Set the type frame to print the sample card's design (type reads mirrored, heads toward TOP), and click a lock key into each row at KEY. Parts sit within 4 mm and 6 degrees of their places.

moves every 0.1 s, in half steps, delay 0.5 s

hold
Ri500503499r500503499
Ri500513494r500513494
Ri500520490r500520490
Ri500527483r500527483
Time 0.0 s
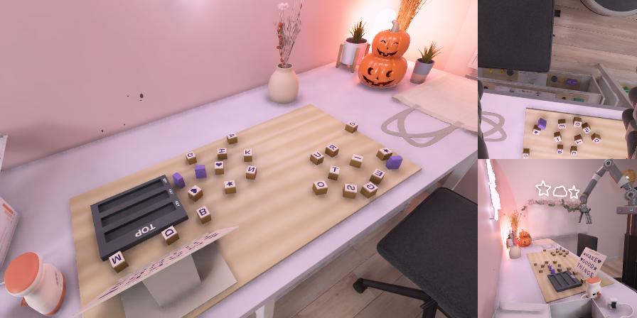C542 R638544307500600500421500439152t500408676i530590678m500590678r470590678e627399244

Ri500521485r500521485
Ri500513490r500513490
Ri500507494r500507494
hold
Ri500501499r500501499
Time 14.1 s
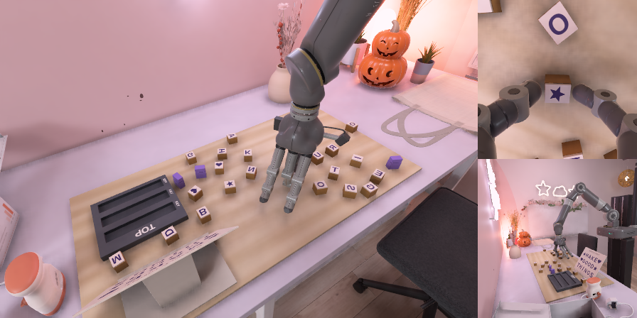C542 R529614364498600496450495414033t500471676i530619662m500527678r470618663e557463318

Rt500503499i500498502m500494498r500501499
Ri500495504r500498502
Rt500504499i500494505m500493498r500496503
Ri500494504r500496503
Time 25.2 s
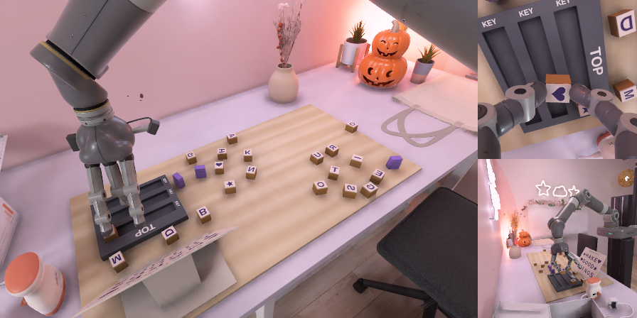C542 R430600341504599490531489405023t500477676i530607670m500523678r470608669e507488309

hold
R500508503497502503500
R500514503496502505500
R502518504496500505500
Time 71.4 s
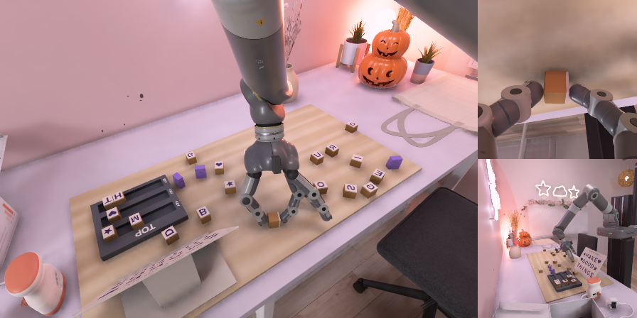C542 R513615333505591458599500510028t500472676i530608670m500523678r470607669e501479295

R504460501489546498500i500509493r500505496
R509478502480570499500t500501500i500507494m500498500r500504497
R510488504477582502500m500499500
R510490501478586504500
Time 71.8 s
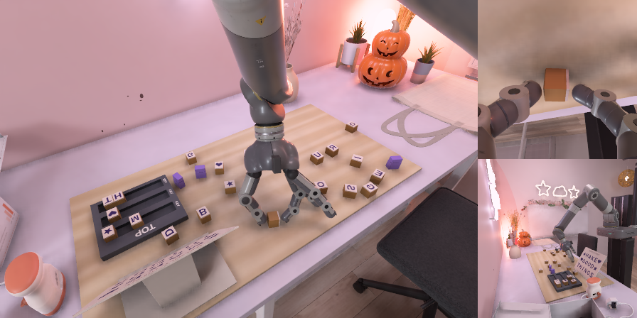C542 R513614333504591458600500509032t500471676i530610669m500526678r470618662e501479295

R510490498479584508500m500501500
R513492498480584511500
R515494498483582514500
R515498498487576515500e529502528
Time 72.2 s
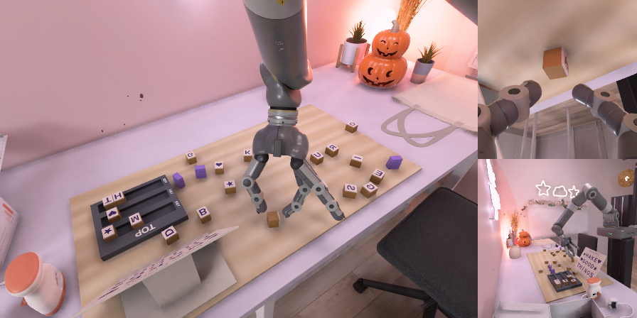C542 R513606333487586451595497470032t500471676i530623659m500526678r470624657e505477297

R513504498489560512500
R508512497493540508500
R504510498498520506500
hold
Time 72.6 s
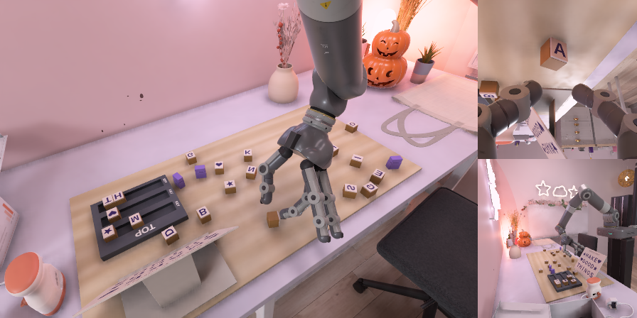C542 R515604333452577458558493419031t500472676i530625657m500526678r470624657e512477306

hold
hold
hold
R500518500
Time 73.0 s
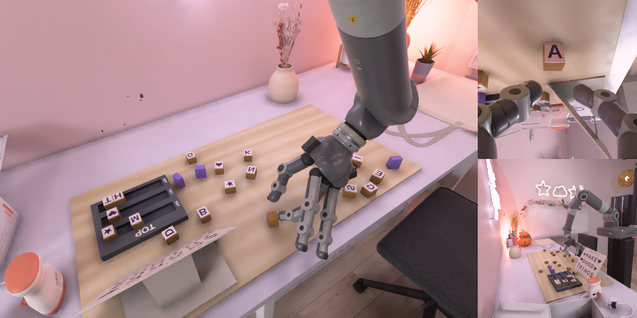C542 R516605333433570477523490403032t500472676i530625657m500526678r470624657e517478311

R500536500500498497500
R502540501
R500532500
R501522498
R500512500
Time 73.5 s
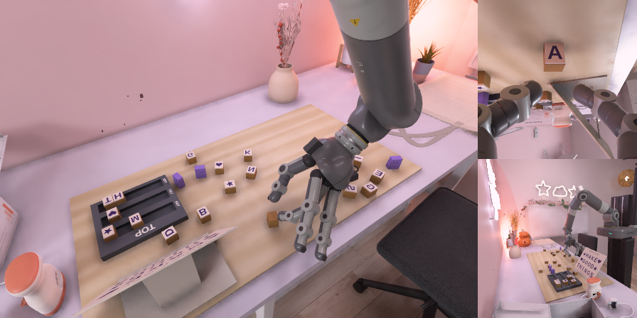C542 R517605333432570477522490403032t500472676i530625657m500526678r470624657e517478311

hold
hold
Rt500504500m500496500
Rt500505500m500495500
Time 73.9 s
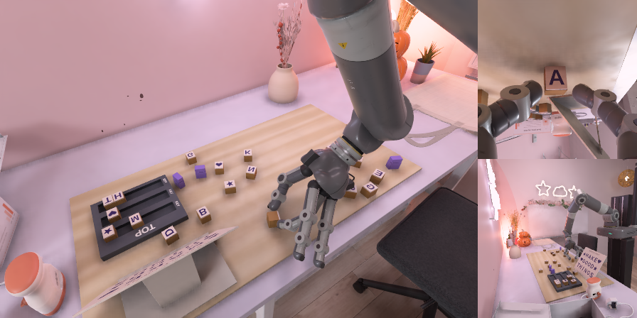C542 R517614333433570476523490403032t500472676i530625657m500526678r470624657e516484315

R500500500m500495500
Rt500505500m500495500
Rt500505500m500495500
Rt500501500m500497499
Rt500502499i500497503m500494498r500495505
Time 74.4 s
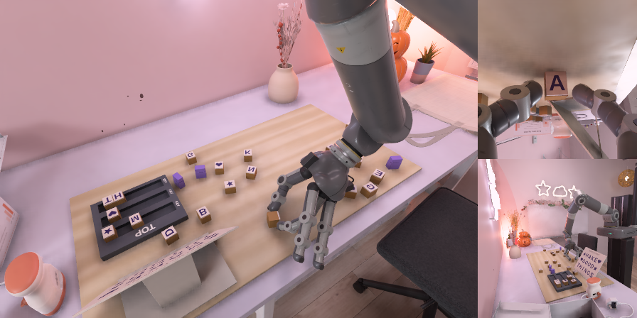C542 R517614333433571477523490403031t500472676i530625657m500526678r470624657e516486315

Ri500494505r500493506
Rt500505499i500493506m500493498r500493506
Ri500494505r500494505
Ri500494504r500494504
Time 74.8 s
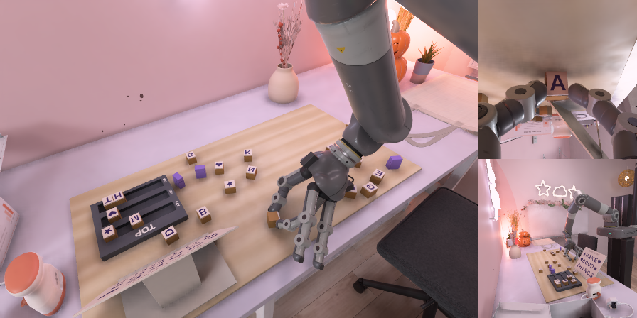C542 R517614333433571477523490403021t500477676i530625657m500521679r470624657e516486315

R500494500
R500466500i500497502
R500440500501494498500i500494504r500495503
R497448503505466488500
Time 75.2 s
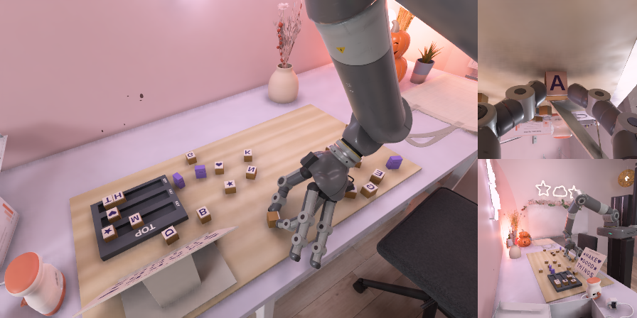C542 R517614333433571477523490403020t500477676i530619662m500520678r470618663e516486315

R492472506508436478500
R489486506514422472500
R489488504519418472500
R490488502524418476500e446492431
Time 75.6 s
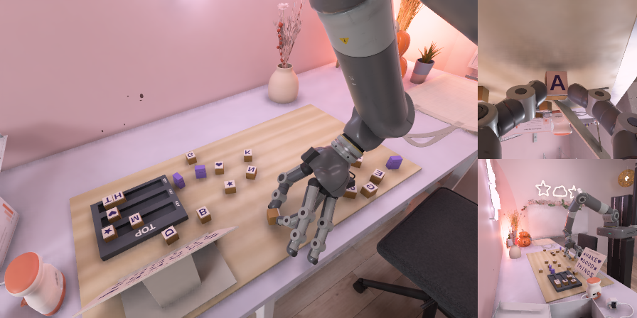C542 R517610333433571477524490403020t500477676i530613666m500521678r470612667e516483314

R489490501526418480500
R491492498529418482500
R493492496530418487500
R494492495531420492500
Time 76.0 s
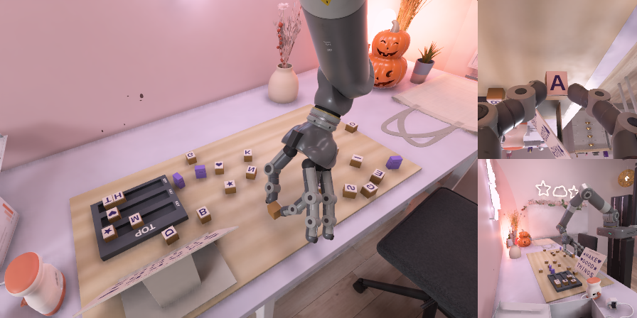C542 R516604334461582458563491423020t500477676i530608670m500521678r470608669e511476304

R495492493532420496500
R498492493533418502500
R498492493533418508500
R500496494532420512500
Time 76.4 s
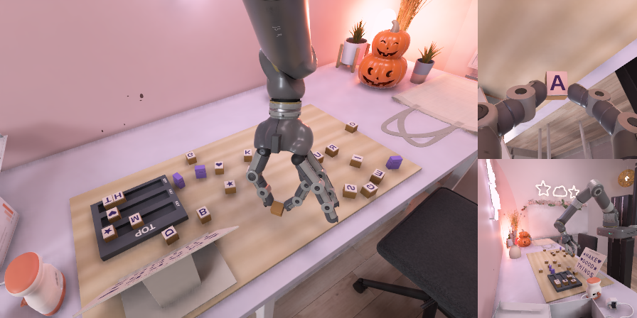C542 R515602334499594465596491472020t500477676i530608670m500521678r470608669e501472288

R502500494529424515500
R503502497521440513500
R503502500513460509500e558466524
R501502498509468508500e550476525
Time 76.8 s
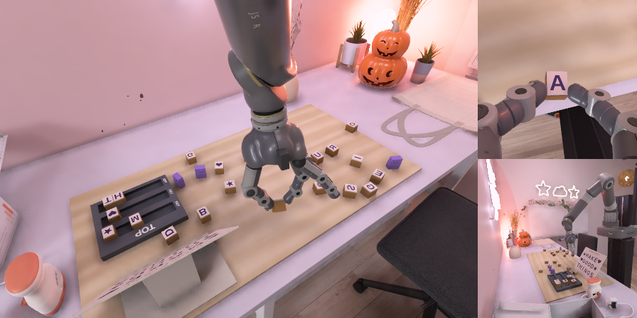C542 R514600333512599492595491530020t500477676i530608670m500521678r470608669e501463271

R503502497508470509500e553480530
R504502498508472512500e562480538
R503502500506474511500
R503502500505476510500e565488544
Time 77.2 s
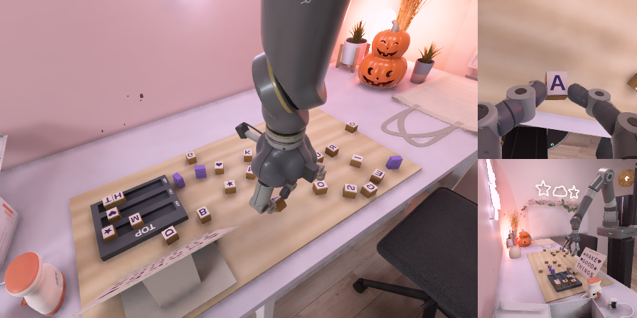C542 R514600333500599514570490571020t500477676i530608670m500521678r470608669e516449269

R503500500503476508500
R503502500503476508500
R503502500502478510500
R504502501502478510500
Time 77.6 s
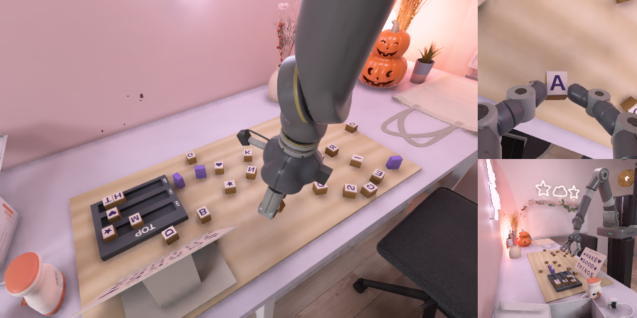C542 R515601332489598519553490584020t500477676i530608670m500521678r470608669e527445276

R502502501503476508500
R502504501504464514500
R503506503503448521500
R506506505502440525500e525526554
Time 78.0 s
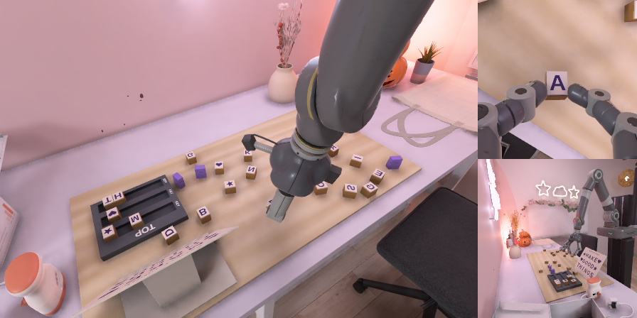C542 R515601332480596519537490592020t500477676i530608670m500520678r470608669e540443285

R506508505498436527500e517536563
R503508505495434527500e519544570
R505510507492434527500e524552576
R505510507489434525500
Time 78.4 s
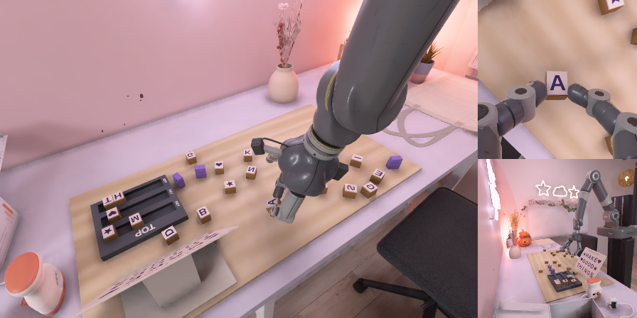C542 R515602333467593515515490598020t500477676i530608670m500520678r470608669e545444289

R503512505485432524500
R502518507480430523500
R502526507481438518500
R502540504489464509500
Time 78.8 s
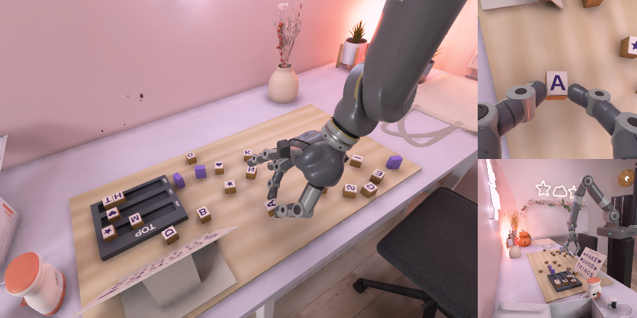C542 R515603334448585492469489594020t500477676i530608670m500520678r470608669e549451302

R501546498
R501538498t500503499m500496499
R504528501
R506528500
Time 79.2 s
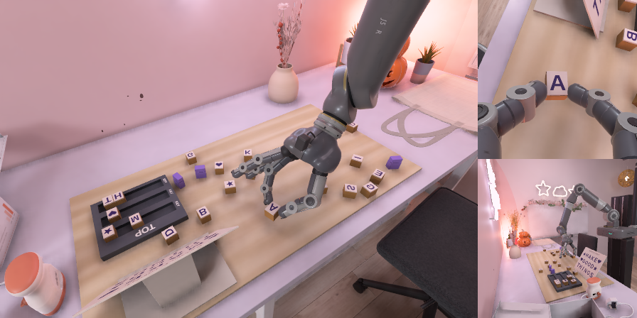C542 R515606334447572456428489569020t500477676i530608670m500520678r470608669e552465318

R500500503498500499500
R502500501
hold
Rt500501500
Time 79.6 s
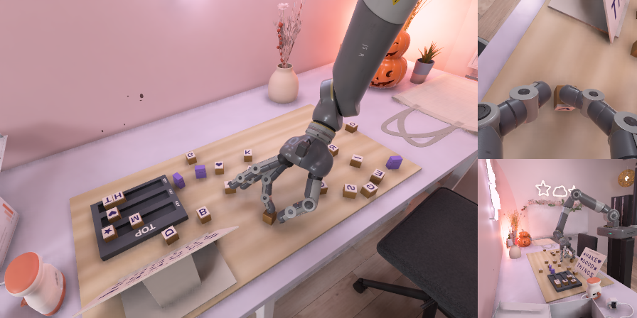C542 R514611334449568448422488562007t500481675i530608670m500512674r470608669e552476326

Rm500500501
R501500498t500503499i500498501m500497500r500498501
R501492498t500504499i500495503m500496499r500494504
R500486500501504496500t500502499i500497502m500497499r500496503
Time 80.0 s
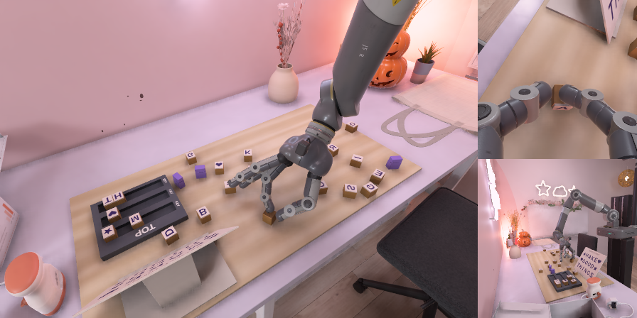C542 R514611335448568448422488562007t500482675i530608670m500512675r470608669e553476326

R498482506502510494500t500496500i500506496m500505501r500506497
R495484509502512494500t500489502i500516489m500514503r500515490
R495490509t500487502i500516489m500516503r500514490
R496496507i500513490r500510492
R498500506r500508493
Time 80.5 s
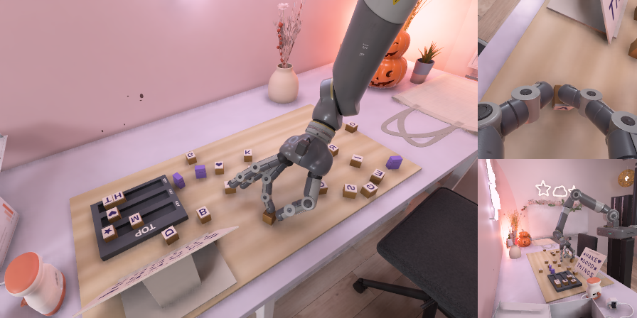C542 R514610335449568448422489562002t500484674i530606671m500510675r470606671e553475326

Ri500503497
hold
Rm500501500
Ri500503497
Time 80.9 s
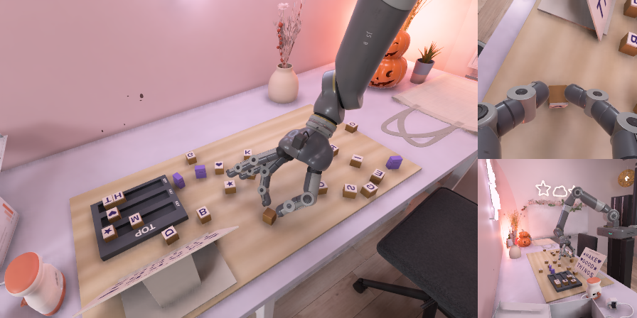C542 R514607336448571452426490567016t500479675i530615665m500518677r470614666e552471323

Ri500504496
R500506500
R502520501
R502530501499500502500
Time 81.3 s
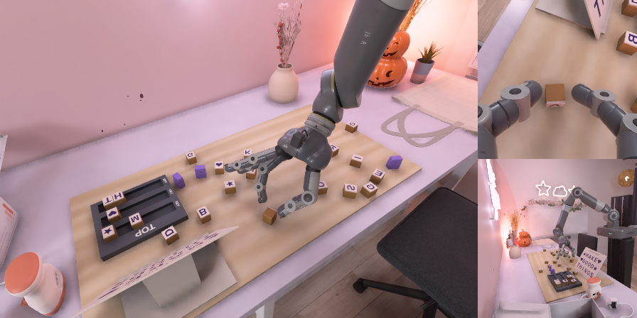C542 R513607337448571452426490566031t500472676i530622659m500526678r470624658e552472323

R499532502
R500526500
R500516500
R500508500
hold
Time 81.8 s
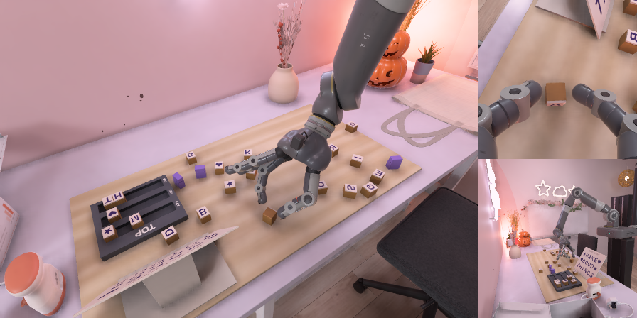C542 R513609337448571452426491566031t500472676i530622660m500526678r470624657e552473324

hold
Rt500504500i500503497m500497500
Rt500506500m500495500
Rm500495500
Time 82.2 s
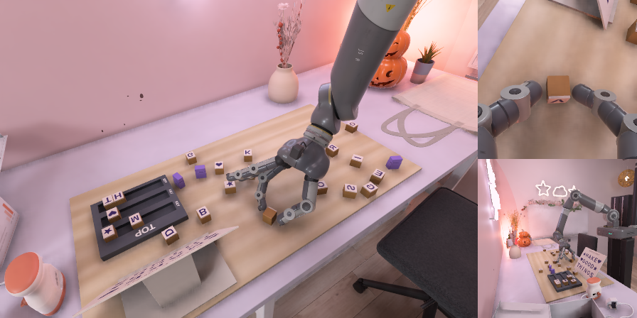C542 R513615337447570451426490566032t500472676i530622660m500526678r470624657e552478327

Rt500506500m500495500
Rt500505500m500495500
Rt500502499i500503497m500496499r500499501
Rt500503498i500499500m500494497r500494505
Rt500505498i500498502m500492497r500493506
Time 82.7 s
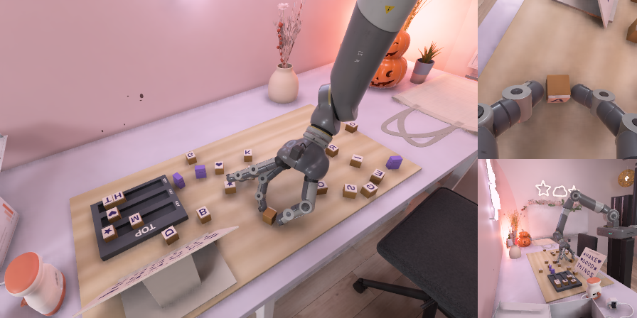C542 R513615337447570452426490567026t500474676i530621660m500524678r470624657e552478328

Ri500498502r500492506
Ri500499500r500492506
Ri500499501r500493505
R500498500i500498501r500493505
R500474500i500496503
